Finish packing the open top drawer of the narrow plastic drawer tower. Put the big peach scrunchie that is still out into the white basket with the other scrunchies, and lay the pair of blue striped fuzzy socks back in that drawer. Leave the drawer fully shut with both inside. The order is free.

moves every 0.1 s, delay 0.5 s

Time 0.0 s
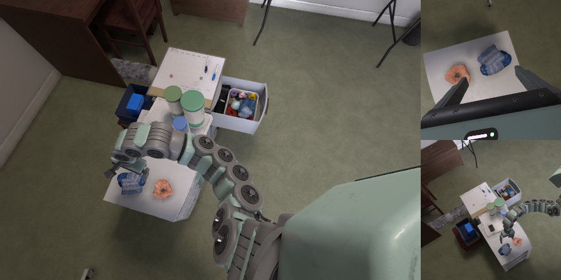C569 R421698291471595486409478536110e496635294

hold
R500501499499502500500
R502502499497505500500
R504504499495508501500
R505506499493511501500
R505508497492514501500
R504509497491516502500
R504510497491516502500
R503509497491516503500
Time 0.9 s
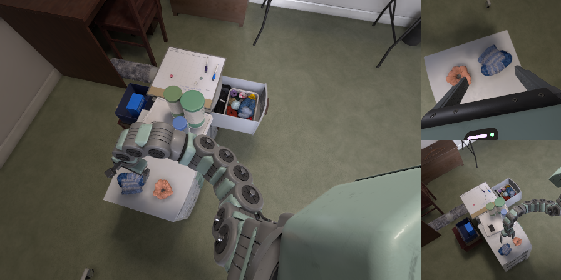C569 R422699290471594485411479541110e497636294

R500508496492516504500
R501509496492516504500
R500510496492515505500
R499511497493516506500
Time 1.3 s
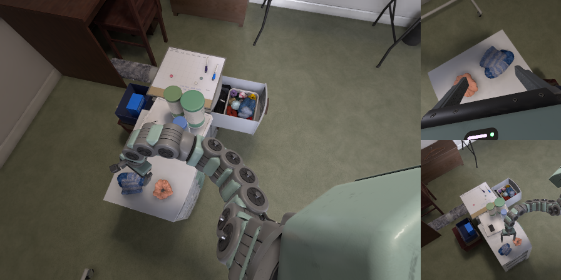C569 R424703289465592480423484562110e503640293

R499511497493516506500e521513489
R499511497493516507500e522513488
R499513497494516507500
R498513496494516508500
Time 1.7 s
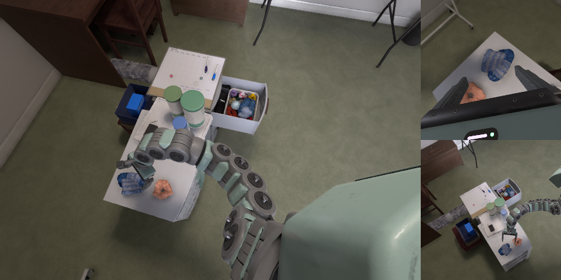C569 R424706288455587479441489580110e510646291

R497513497495516508500
R499514498496516508500
R499514498497515509500
R500515497497514509500
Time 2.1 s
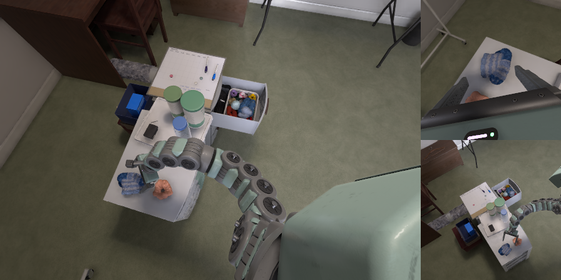C569 R424711286443580482462494592110e518652286

R500512498498512507500
R500509500499509505500
R501506500500505503500
R500502500
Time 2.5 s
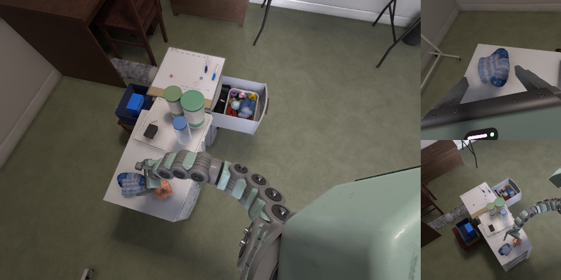C569 R422718285429570493488498599110e528661275

hold
hold
R499501500
R495506502
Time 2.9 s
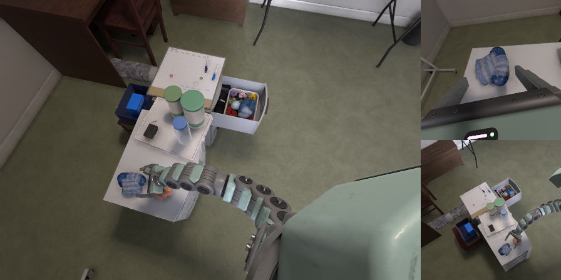C569 R423722284424565501501500600110e531666269

R489512504
R485516505
R484520504
R486522503500501499500
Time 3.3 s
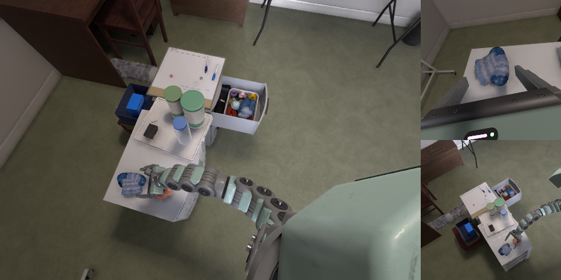C569 R422722284424564502502500600110e531667267

R486519501
R489517500
R493515499
R497510500
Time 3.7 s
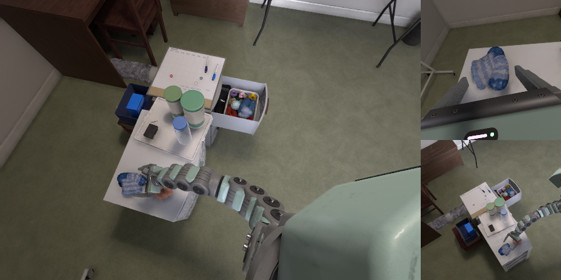C569 R417729286424564501502500600110e525670268

hold
hold
R500499501500500500460
R500499501500500500460
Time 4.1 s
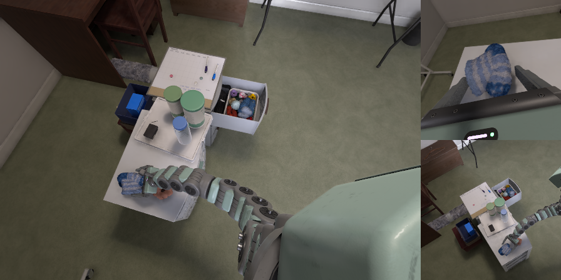C569 R412737286424565502502500600110e518673266

R500500500500500500460
R500500500
hold
R500499500500500500460
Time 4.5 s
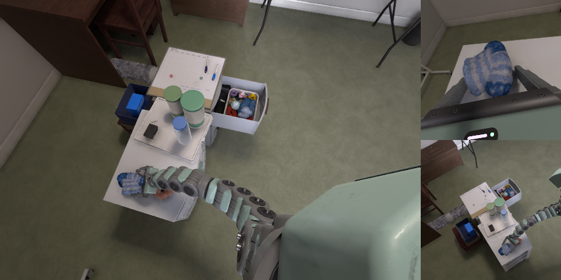C569 R411738286424565502502500600110e517674266

R500500500500500500460
R500500500500500500490
R500500500500500500490
R500500500500500500490
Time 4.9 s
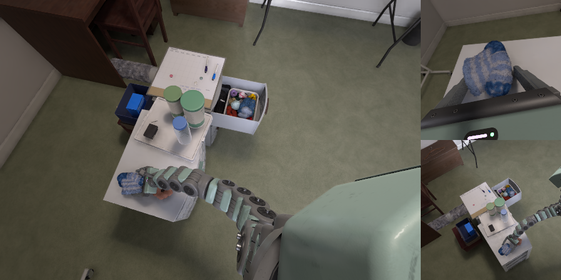C569 R411737287424565502502500600096e517674266

R500500500500500500490
R499500500500500500490
R500500500500500500490
R500500500500500500490
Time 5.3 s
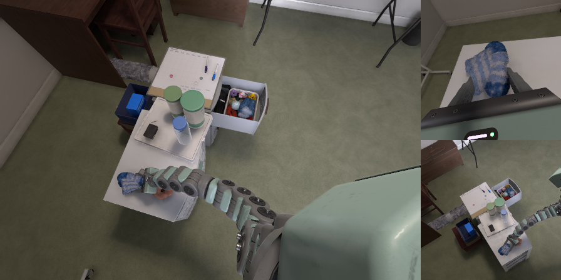C569 R411737287424565502502500600061e517674266

R500500500500500500490
R500500500500500500490
R500500500500500500490
R500500500500500500490
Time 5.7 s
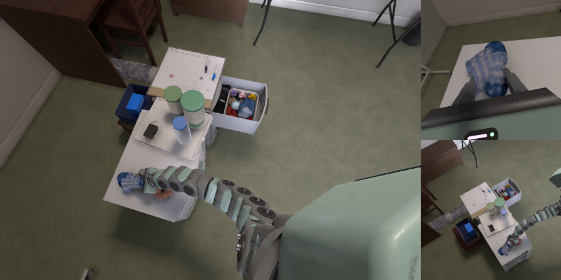C569 R411737287424565502502500600055e517674266

R500500500500500500490
R500500500500500500490
R500500500500500500490
R499500499500500500490
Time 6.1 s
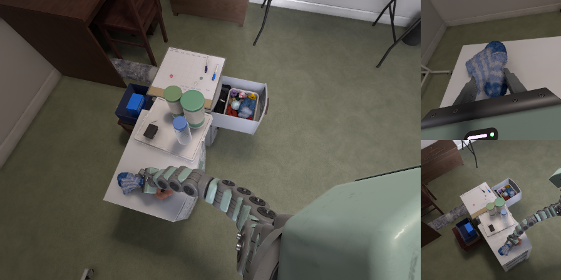C569 R411737287424565502502500600053e517674266

R500500499500500500490
R500500500500500500490
R500500500500500500490
R500500500500500500490
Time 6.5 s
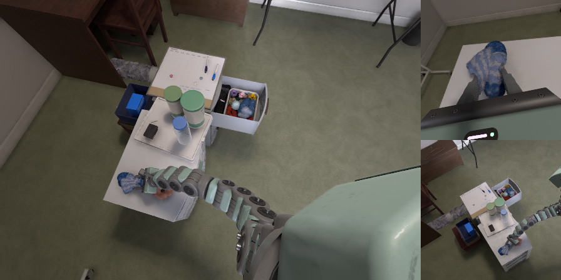C569 R411737287424565502502500600041e517674266

R500500500500500500490
R500500500500500500490
R500500500500500500490
R500500500500500500490
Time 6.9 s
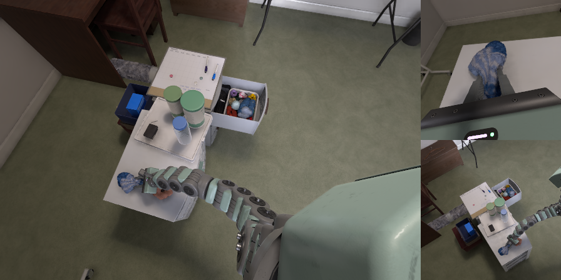C569 R411737287424565502503500600027e517674266

R500500500500500500491
R500500499500500500491
R500500499500500500492
hold
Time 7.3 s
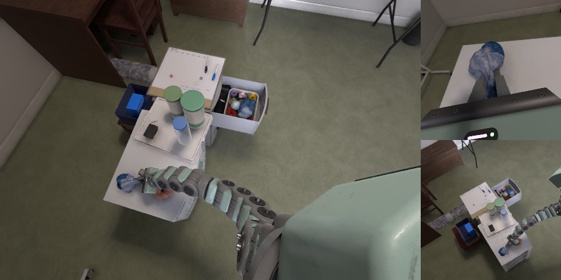C569 R411737287424565502503500600018e517674266

hold
hold
hold
hold
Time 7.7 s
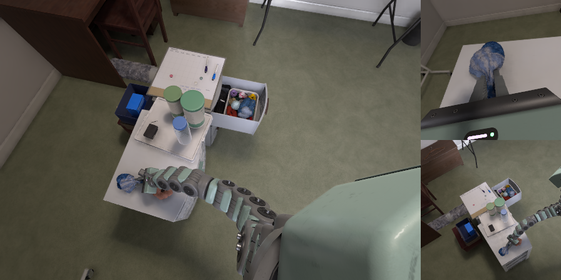C569 R411737286424565502503500600017e517674266

R501490500
R502479500e508491506
R504466500
R507457500
R518457499499501501500e521491491
R530463499499503501500e525499473
R542479501499506502500e531505461
R550494503499508502500
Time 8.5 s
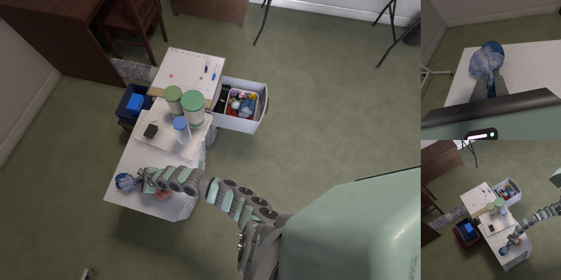C569 R412733287424565503503499600017e519672267

R555502504500509502500
R555504505500510501500e548493473
R554504506500510501500e546489476
R555505506500510501500e545485477
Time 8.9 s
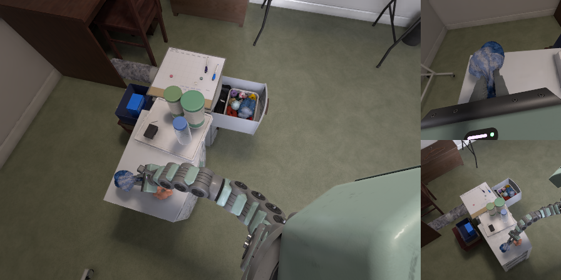C569 R420715286424565505506499600017e527668262

R555505509500511501500e542482478
R555507510500512500500e539478481
R553506514501513500500e532480480
R554507516501513500500e522487472
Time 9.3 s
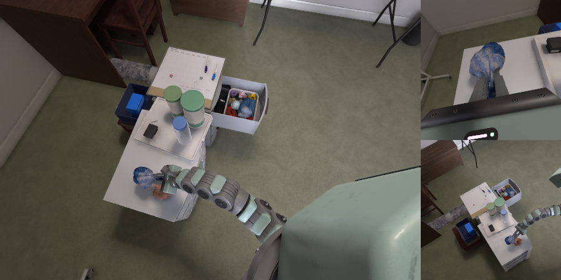C569 R442714288424564515519500598017e546667249

R553507518500513500500e514492470
R552507522500513500500e508497474
R551509526500514499500e501503476
R550509528500515499500e497507481
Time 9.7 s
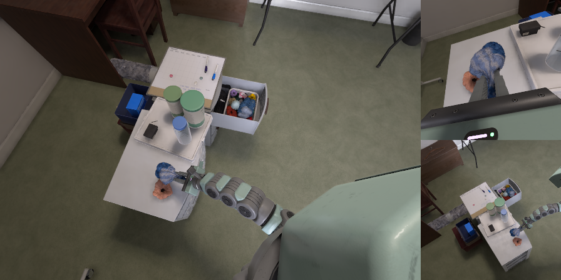C569 R466716291427563526534500594017e564660240

R547509532500515499500
R545510535499516498500
R541512539498517498500
R536512541498517498500
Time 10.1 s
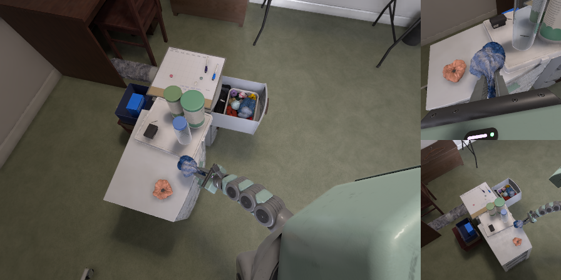C569 R492720300435563541553500585017e571656227

R531512544499516498500
R526512541498514498500
R517509532498511498500e486514518
R511505523499508498500e489509514
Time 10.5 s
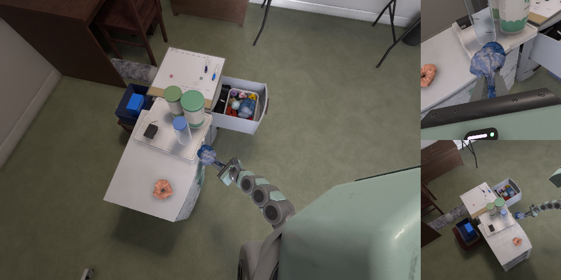C569 R510724312445565553569500572017e571658225

R505504511
hold
R500500500500501500500
hold
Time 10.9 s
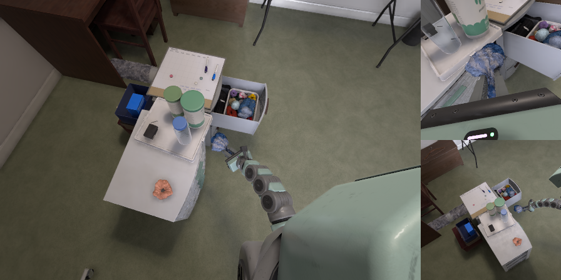C569 R525729332460567562585501553017e565667234

hold
hold
B500499500
B498494501
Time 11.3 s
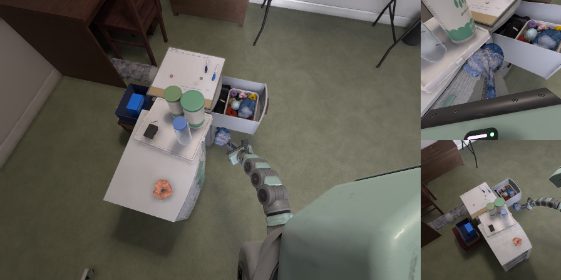C569 R527730336464568564587500549017e563668236

B495486503
B492477505
B489468506
B487460507
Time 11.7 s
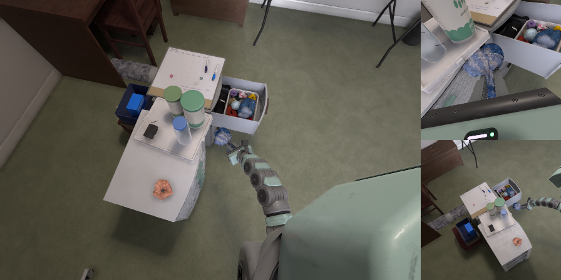C569 R527730336465568564588500548017e563668236

B485454508
B483448510
B481444511
B480440511
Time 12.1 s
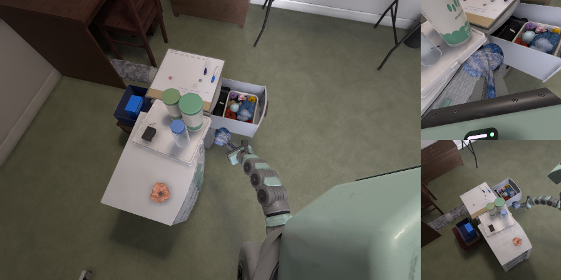C569 R526730336465568564588500548017e562668234

B479438512
B479437512
B479437512
B479439511
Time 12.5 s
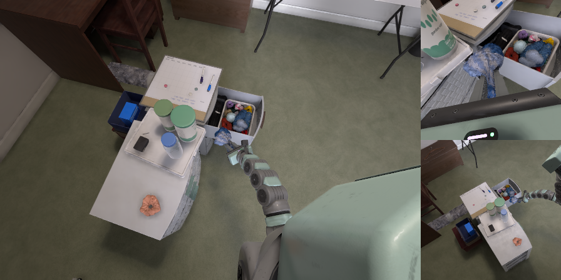C569 R527730336465568564588500548017e563668236

B480442511
B482445510
B484450510
B486457509
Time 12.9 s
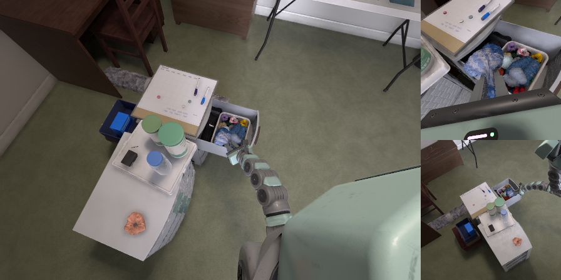C569 R527730336465568564588500548017e561668232

B488464507
R499500499 B490471505
B493479504
B496488502
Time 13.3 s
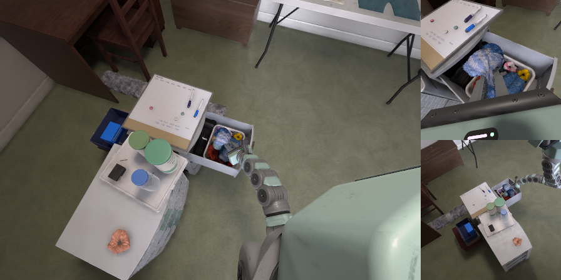C569 R527730336465568564588500548017e561668233

hold
hold
hold
hold
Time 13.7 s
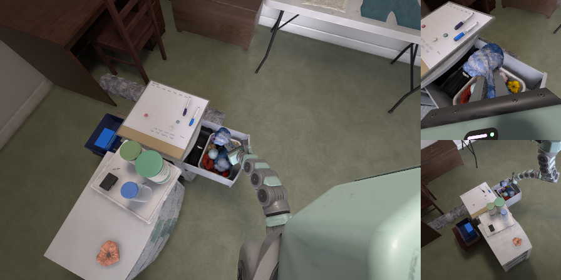C569 R527730336465568564588500548017e562668235

hold
R496507504
R491516509499500499500
R487523514498500499500
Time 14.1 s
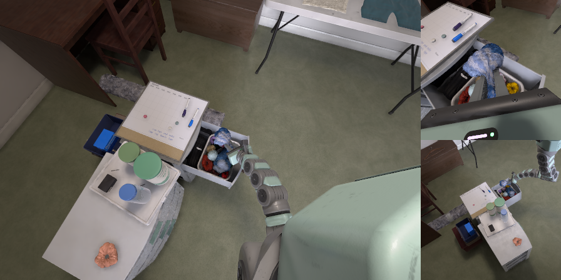C569 R526730336465568564588500548017e563668236

R484525516498500499500
R482527516498500498500
R482526513498500498500
R482521513500500500500
R483517510502500501500
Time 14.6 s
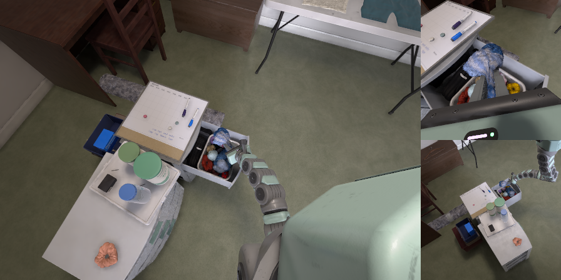C569 R525734338465569564588500548017e561670238

R483515508504500502500
R482513509505500503500
R482512510505500503500
R483512509505500502500
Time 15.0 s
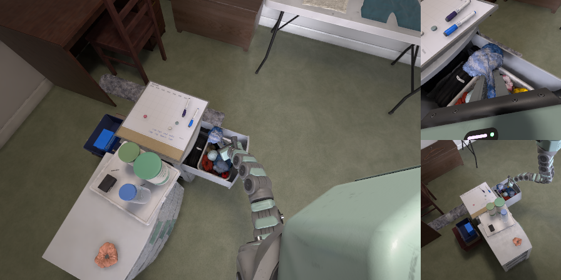C569 R516746346465571562587500549017e550677249

R485512506505500502500
R488510505504501502540
R493506504502501501540
R497501503501500500540
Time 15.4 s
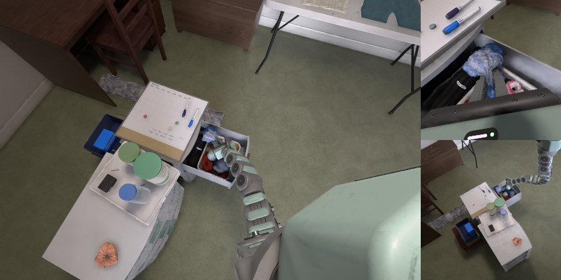C569 R509752349463566565587501549017e547680252

R500500501500500499540
R500500499500500499540
R500500500500500500540
R501500500500500500540
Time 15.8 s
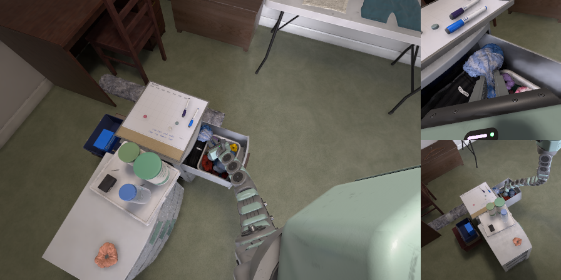C569 R502758352461560570587501549017e540683255

R500499501500500500540
R500499500500500500538
hold
hold
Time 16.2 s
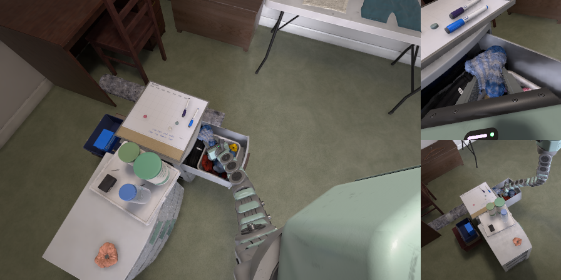C569 R502758353461560570587500549054e540683256

hold
hold
hold
hold
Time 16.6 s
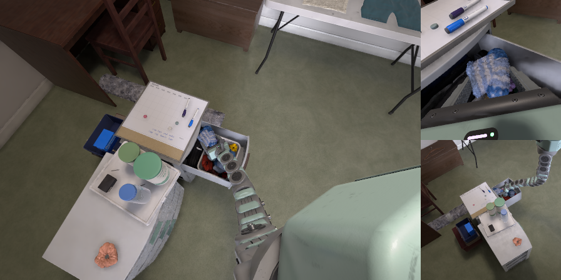C569 R502758353461560570587500549094e540683256

hold
R504494494e513496495
R507486487e523493487
R509478480e522492477
R507474476
R504470471502500502500
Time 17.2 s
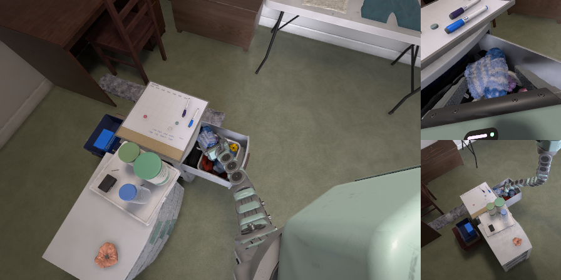C569 R502758353461560570587500549110e540683256

R500469466504499503500
R491474458503497503500
R483481453503495502500
R477489450502492502500
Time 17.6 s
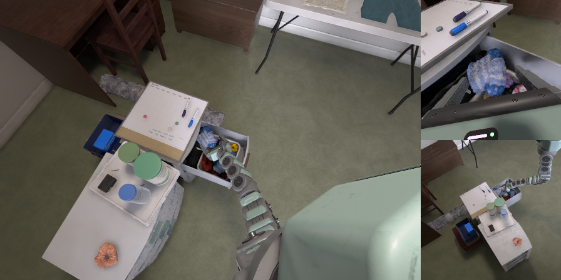C569 R505751347461561570587499549110e548680246

R476494449501491501500
R475496449501490501500e515491471
R473496449501490501500e516491475
R476498448500490501500
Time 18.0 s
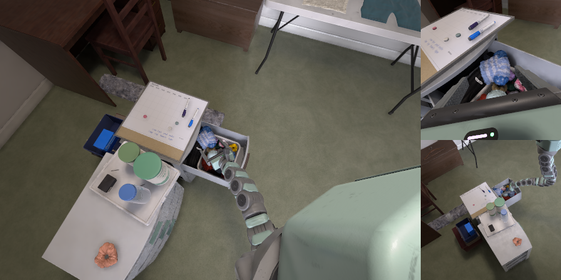C569 R504740334459557571587500550110e548678231

R473497448500490501500
R473497449500490501500
R472496451500490501500
R473496451500490500500
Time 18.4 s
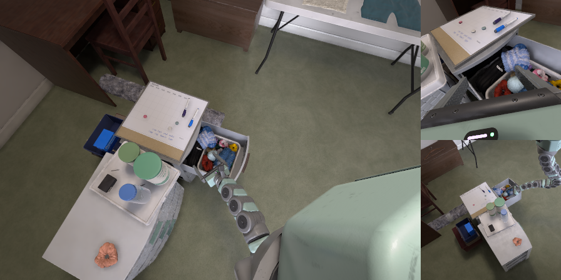C569 R494736313451555567580499560110e551675216

R472497450500490500500
R471497450500489501500
R470496451499489501500
R469496451499489500500
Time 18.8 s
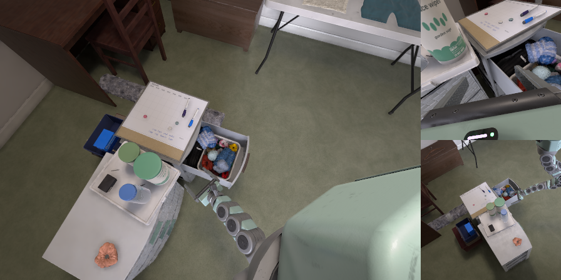C569 R483735290442555560571500570110e553671203

R467497451500489500500e494489489
R468497452500489500500e495490493
R467497453499488500500e490490493
R464496454499488500500e484491493
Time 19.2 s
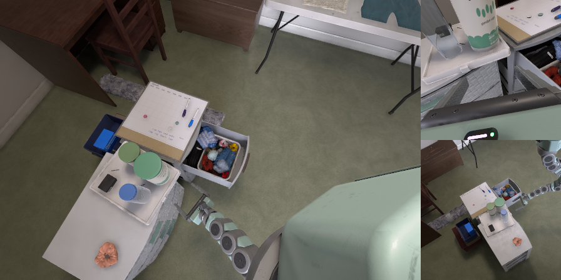C569 R470733267433555550559500581110e549666190

R462495456499488499500e480490494
R461495458499488499500e474490493
R459495461499488499500
R458495463499487499500
